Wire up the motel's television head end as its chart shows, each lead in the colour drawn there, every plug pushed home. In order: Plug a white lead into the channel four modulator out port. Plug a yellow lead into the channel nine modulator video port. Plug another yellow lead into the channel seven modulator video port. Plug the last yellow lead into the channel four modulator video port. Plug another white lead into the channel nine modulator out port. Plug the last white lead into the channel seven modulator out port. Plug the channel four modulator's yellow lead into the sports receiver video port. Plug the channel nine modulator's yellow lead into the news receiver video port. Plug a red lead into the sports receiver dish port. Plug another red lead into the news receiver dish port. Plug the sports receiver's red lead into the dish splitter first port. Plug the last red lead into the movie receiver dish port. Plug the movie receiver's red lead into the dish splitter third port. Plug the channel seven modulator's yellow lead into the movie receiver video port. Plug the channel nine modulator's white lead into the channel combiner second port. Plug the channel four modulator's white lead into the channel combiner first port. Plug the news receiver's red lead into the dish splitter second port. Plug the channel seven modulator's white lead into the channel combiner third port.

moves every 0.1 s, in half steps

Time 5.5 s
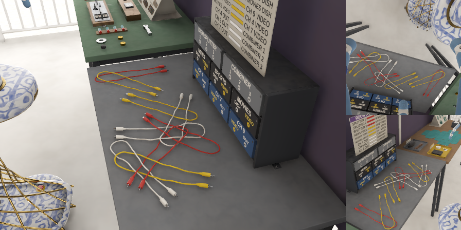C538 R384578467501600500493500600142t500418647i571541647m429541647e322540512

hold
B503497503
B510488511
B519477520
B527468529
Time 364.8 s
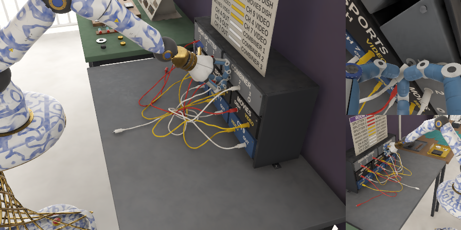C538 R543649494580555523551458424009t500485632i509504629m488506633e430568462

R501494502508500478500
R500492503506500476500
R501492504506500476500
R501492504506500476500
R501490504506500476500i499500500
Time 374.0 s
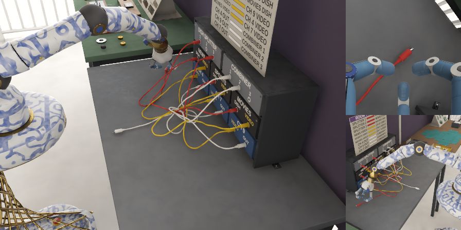C538 R490690594508584554592473528029t500478633i519511633m481511633e437603505

hold
hold
hold
R502508512
R505518525
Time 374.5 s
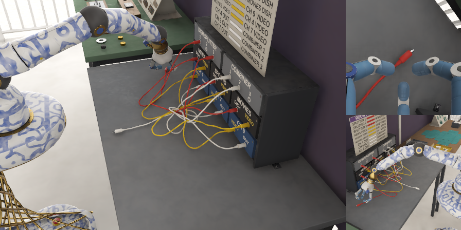C538 R491691595509584554592473528029t500478633i519511633m481511633e437604506

R504526530500498500500
R505528527499498498500
R504528523
R503526516500500500500
R502522509
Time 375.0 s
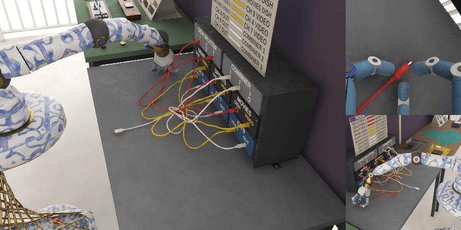C538 R492698602508584554592473529029t500478633i519511633m481511633e436617512

R501516504
R500510500
R500510500m500499500
Rt500505501i495497500m504497500
hold
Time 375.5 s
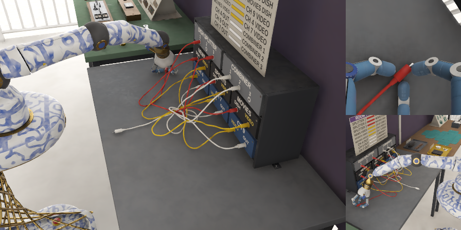C538 R492699602507584554592474529024t500480633i517510633m483510633e435619513

R501510502t500505500m504497500
Rt500504500i495497500m504497500
Rt500504500i495497500m504497500
Ri499500500m504497500
Rt500499500i499500500m501500500
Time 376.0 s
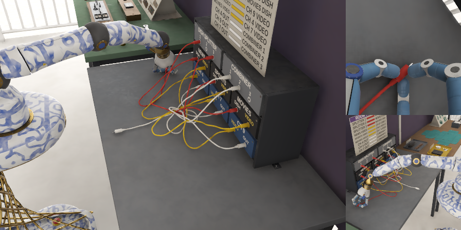C538 R492700602508584554592473529014t500486633i513508633m487507633e435619513

Rt500501498i496497497m504498497
Rt500502498i495496497m504497496
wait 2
R497508500i497498499
hold
Ri498499501
